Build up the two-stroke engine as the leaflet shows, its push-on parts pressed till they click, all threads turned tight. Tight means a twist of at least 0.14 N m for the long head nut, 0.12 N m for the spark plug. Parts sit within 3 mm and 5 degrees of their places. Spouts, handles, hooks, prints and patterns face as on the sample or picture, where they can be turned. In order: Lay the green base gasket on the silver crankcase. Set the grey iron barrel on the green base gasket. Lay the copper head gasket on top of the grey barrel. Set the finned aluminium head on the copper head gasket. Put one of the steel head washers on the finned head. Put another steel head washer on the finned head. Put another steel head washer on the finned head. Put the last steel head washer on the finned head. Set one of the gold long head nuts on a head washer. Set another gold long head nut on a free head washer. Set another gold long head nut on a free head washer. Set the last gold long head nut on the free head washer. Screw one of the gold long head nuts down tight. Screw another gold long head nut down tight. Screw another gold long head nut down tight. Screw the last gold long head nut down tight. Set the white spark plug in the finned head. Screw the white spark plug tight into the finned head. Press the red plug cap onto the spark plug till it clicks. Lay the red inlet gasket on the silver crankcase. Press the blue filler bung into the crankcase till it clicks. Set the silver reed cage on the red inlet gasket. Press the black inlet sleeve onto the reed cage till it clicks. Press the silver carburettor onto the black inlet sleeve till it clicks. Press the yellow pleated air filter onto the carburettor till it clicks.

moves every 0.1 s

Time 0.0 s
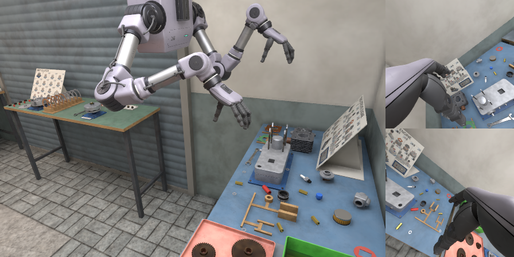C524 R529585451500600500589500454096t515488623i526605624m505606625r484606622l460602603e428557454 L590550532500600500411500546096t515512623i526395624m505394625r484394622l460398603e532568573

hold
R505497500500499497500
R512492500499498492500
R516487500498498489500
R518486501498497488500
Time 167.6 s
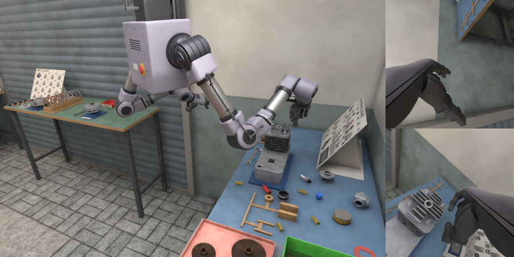C524 R610620510498600502532499595015t515526608i523567609m505543574r489540566l473537559e539603452 L502633616489574567403508475096t515512623i526395624m505394625r484394622l460398603e403606564

R503503463498516501500
R502504464498516501500
R501504466498515501500
R501503469498514501500
R502502472499512501500
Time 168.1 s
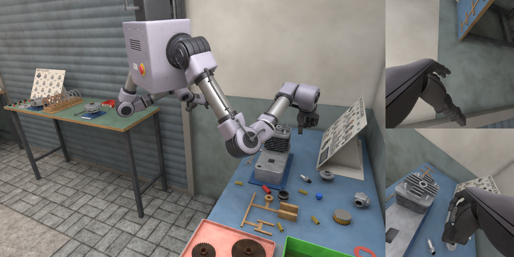C524 R611621491496600499558503581015t515526608i523567609m505543574r489540566l473537559e535596429 L502633616489574567403508475096t515512623i526395624m505394625r484394622l460398603e403606564

R502502477499510500500
R501501487499506500500
R500501496
hold
hold
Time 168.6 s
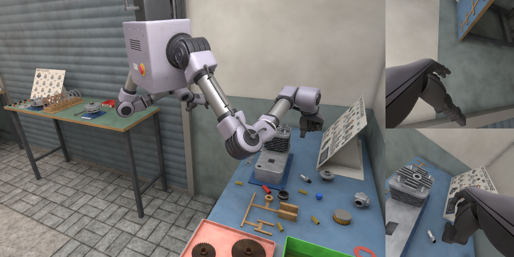C524 R612622485495600499566504575015t515526608i523567609m505543574r489540566l473537559e534592421 L502633616489574567403508475096t515512623i526395624m505394625r484394622l460398603e403606564

hold
hold
R500502500 L500502500
R500509500e500508500 L500509500e500509500
R500517500e500517500 L500517500e500518500
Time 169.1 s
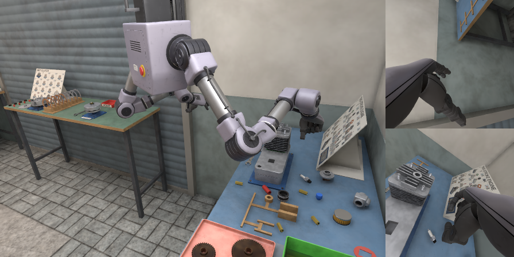C524 R612624485495600499565504575015t515526608i523567609m505543574r489540566l473537559e534593421 L502634616489574567403508475096t515512623i526395624m505394625r484394622l460398603e403607564

R499523500e499522500 L500523500e500522500
R500524500e498523501 L500524500e500521498
R500524500e499523502 L500524500e500521499
R500518500e501519499 L499519500e500520501
R500510500e503513497 L500511500e500517503
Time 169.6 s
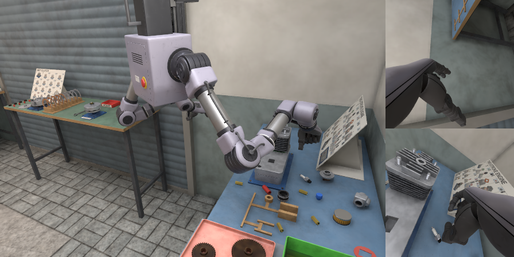C524 R612637485495600499565504575015t515526608i523567609m505543574r489540566l473537559e533605422 L502647616489574567403508475096t515512623i526395624m505394625r484394622l460398603e403618563

L500503500
hold
hold
hold
R500502499500501500500
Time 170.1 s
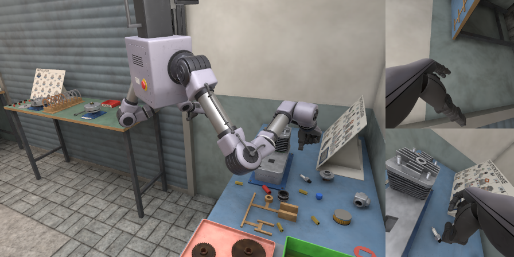C524 R612637485495600499566504575015t515526608i523567609m505543574r489540566l473537559e534606421 L502647616489574567403508475096t515512623i526395624m505394625r484394622l460398603e403620564

R499510491501503499500
R497519482501505499500
R495525473501507498500
R495528471501508498500
R495531470501509498500
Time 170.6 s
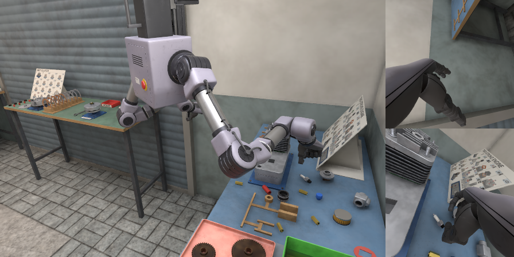C524 R610648473498600501574501567015t515526608i523567609m505543574r489540566l473537559e528600410 L502647616489574567403508475096t515512623i526395624m505394625r484394622l460398603e403620564

R496532469502509497500
R495530470502509497500
R495528471501508498500
R496525476501507498500
R497522480501506498500
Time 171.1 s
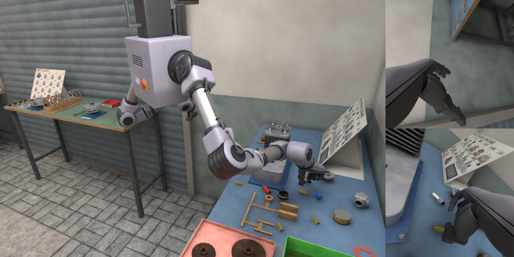C524 R608662459502600503583496556015t515526608i523567609m505543574r489540566l473537559e519596403 L502647616489574567403508475096t515512623i526395624m505394625r484394622l460398603e403620564

R498520486500504499500
R499517491500503500500
R500510497
R500503499
hold
hold
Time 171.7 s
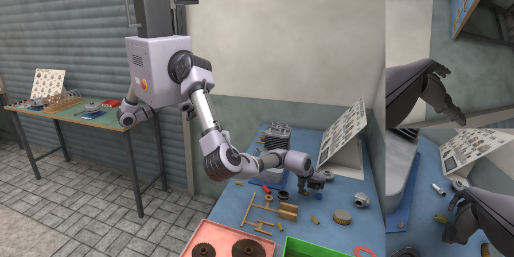C524 R608669455503600504585495552015t515526608i523567609m505543574r489540566l473537559e516599405 L502647616489574567403508475096t515512623i526395624m505394625r484394622l460398603e403620564

hold
R500508501
R500515501500500499500
R499515501
R499512500
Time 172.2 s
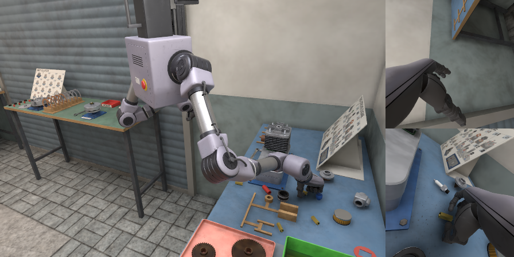C524 R607675455504600504585495552015t515526608i523567609m505543574r489540566l473537559e514603408 L502647616489574567403508475096t515512623i526395624m505394625r484394622l460398603e403620564

R500507500
hold
R500502500
hold
Ri500499501
Rt500504501i500496501
R500501500i500495500
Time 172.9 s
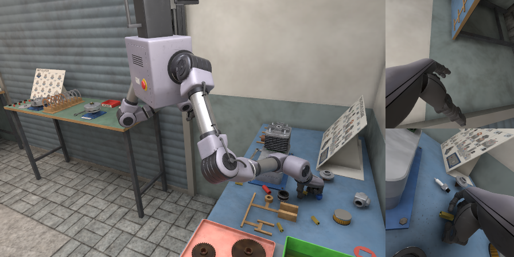C524 R608675455504600504585495552013t515526608i523565610m505543574r489540566l473537559e514604409 L502647616489574567403508475096t515512623i526395624m505394625r484394622l460398603e403620564

R500500500i499494500
Rt500503500i499494499
Ri499495500
Rt500502500i499495500
Rt500503500i500495500
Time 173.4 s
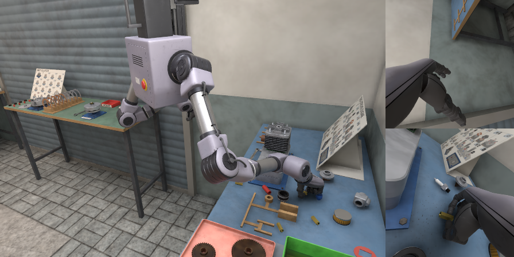C524 R608675455504600504585495552005t515530608i522557610m505543574r489540566l473537559e514604409 L502647616489574567403508475096t515512623i526395624m505394625r484394622l460398603e403620564

Rt500499500i500499500
R500501500t501502499i500498498m500500499
Rt501506498i500495496m500500497r500500497l500500498
Rt501508497i499493495
Rm500500497r500500497l500500497
R500501500t501508498i499492497m500500497r500500497
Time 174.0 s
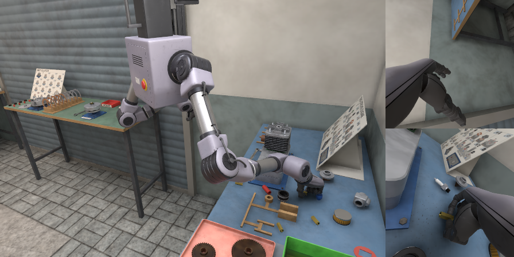C524 R608675455504600504585495552003t515532607i522555608m505543571r489540563l473537557e514604409 L502647616489574567403508475096t515512623i526395624m505394625r484394622l460398603e403620564

Rm500500497l500500498
Rm500500497r500500497l500500498
Rt501508497m500500497r500501497l500500498
hold
Rm500500497r500501498l500501498
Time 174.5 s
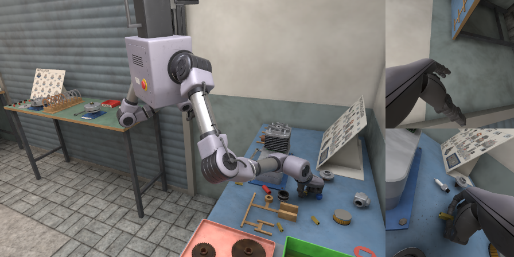C524 R608675455504600504585495552003t515532608i522555609m505544566r488541558l473538554e514604409 L502647616489574567403508475096t515512623i526395624m505394625r484394622l460398603e403620564

hold
Rt502508497m500501497r500501498l500501498
R500499500
R500493500
R499486502499500501500t502505498i500496498r500501500l500501499
R500480509498496501500
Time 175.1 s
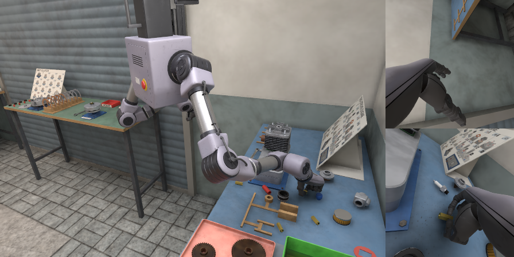C524 R607672455503600503585496552002t515532608i522555610m505544563r488542556l473539552e515602407 L502647616489574567403508475096t515512623i526395624m505394625r484394622l460398603e403620564

R501476517497491502500t502505498i500495497m500500501r500500501l500501500
R502474524496486503500t501508497i499492496
R502472527496483503500
R501472527498482503500
R500473526500482503500t502509497i500491495m500500499r500501499
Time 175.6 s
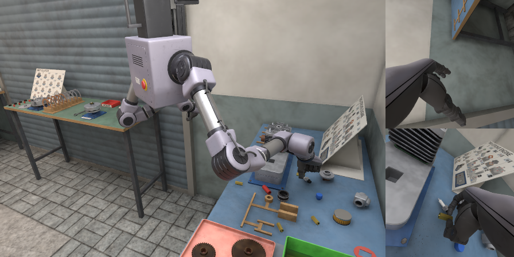C524 R608658467499600497569503572002t515532608i522554610m505544564r488542557l472540552e523600408 L502647616489574567403508475096t515512623i526395624m505394625r484394622l460398603e403620564

R501474525501481501500
R501475524502481500500
R501476522504481500500
R500478521505481499500
R500479519505482498500
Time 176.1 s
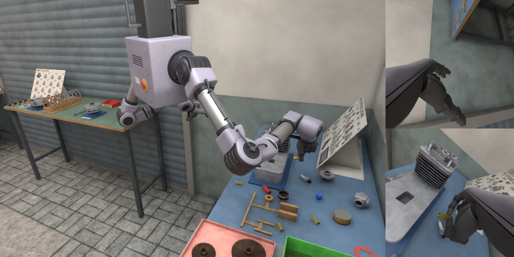C524 R608645480500600502539499592002t515533608i522555610m505544563r488543556l472540552e533598411 L502647616489574567403508475096t515512623i526395624m505394625r484394622l460398603e403620564

R500480519506483497500
R501481518507483496500
R500481517508483495500
R500481517509484495500
R500483516509485494500
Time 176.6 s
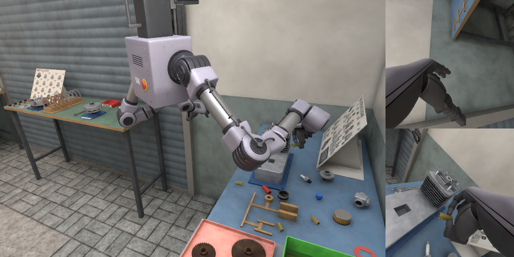C524 R608634490506599516507484598002t515533608i522555610m505544563r488543556l472540552e539597414 L502647616489574567403508475096t515512623i526395624m505394625r484394622l460398603e403620564

R500485515509485493500
R500485515510485493500
R500486515510486493500
R500486514510487492500
R500487514511487491500
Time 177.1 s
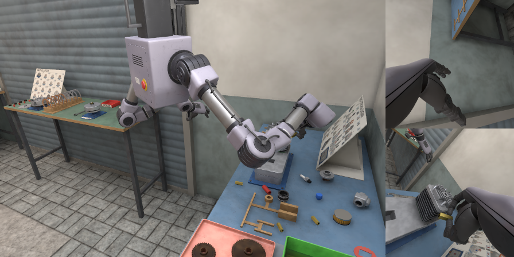C524 R608626500512593536478468592002t515533608i522555610m505544563r488543556l472540552e543596417 L502647616489574567403508475096t515512623i526395624m505394625r484394622l460398603e403620564

R500488513511487491500
R500488513511488491500
R500488513512489490500
R500488513512489490500
R500489512512490490500
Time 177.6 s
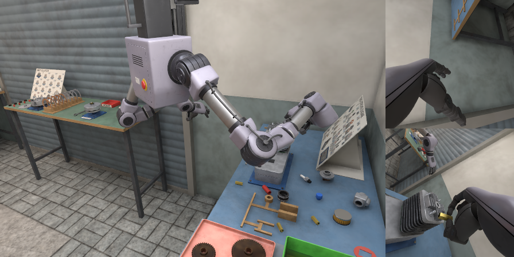C524 R608619508518580558451456575002t515533608i522554610m505544563r488543556l472540552e546598421 L502647616489574567403508475096t515512623i526395624m505394625r484394622l460398603e403620564

R500490512513490489500
R500492512513490489500
R500494512513491489500
R500496512513492489500
R500498512513493488500
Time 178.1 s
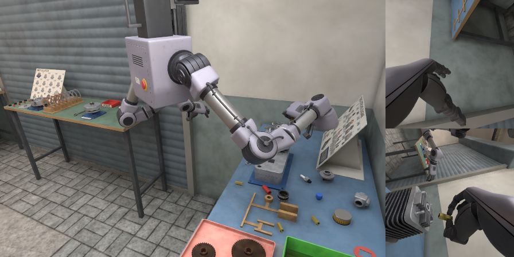C524 R608614515520558579430452553002t515533608i522554610m505544563r488543556l472540552e548601427 L502647616489574567403508475096t515512623i526395624m505394625r484394622l460398603e403620564

R501499512513493488500
R501500511513493489500
R500500512513494489500
R500501512514495488500
R500501511514495488500
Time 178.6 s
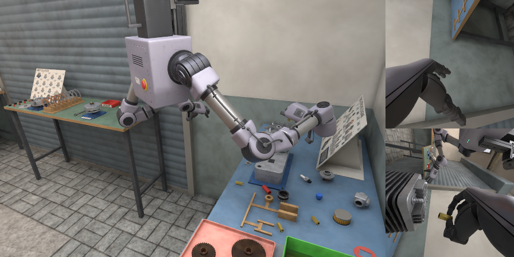C524 R608612522520532593415459533002t515533608i522554610m505544563r488543556l472540552e549605436 L502647616489574567403508475096t515512623i526395624m505394625r484394622l460398603e403620564

R501502511513495489500
R501503511512496490500
R500505510512497491500
R500508508510498492500
R501511506507498494500
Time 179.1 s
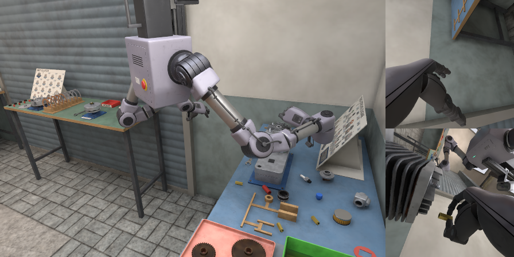C524 R608614528517505598406469518002t515533608i522554610m505544563r488543556l472540552e551608446 L502647616489574567403508475096t515512623i526395624m505394625r484394622l460398603e403620564

R501512504504499496500
R500508502502499498500
hold
hold
hold
R500501499499500500500
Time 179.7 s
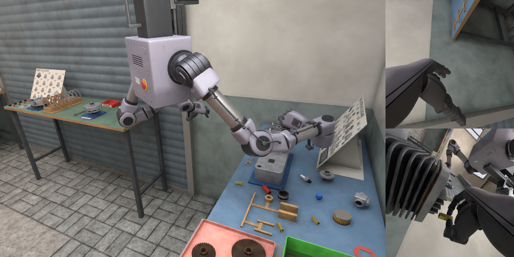C524 R608617529515501599405472515002t515533608i522554610m505544563r488543556l472540552e552609450 L502647616489574567403508475096t515512623i526395624m505394625r484394622l460398603e403620564

R500503498498500499500
R500504498498500498500
R499504498497500498500
R499504499
R500504499
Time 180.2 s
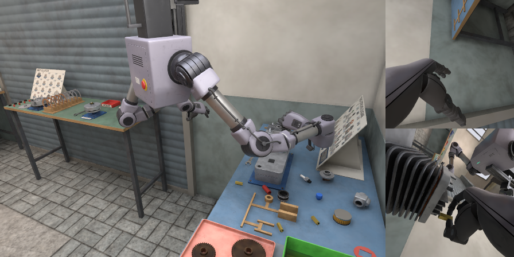C524 R608619528515504599404475516002t515533608i522554610m505544563r488543556l472540552e551609449 L502647616489574567403508475096t515512623i526395624m505394625r484394622l460398603e403620564

R500505500
R500504500
R500505500
R500505500
R500505500
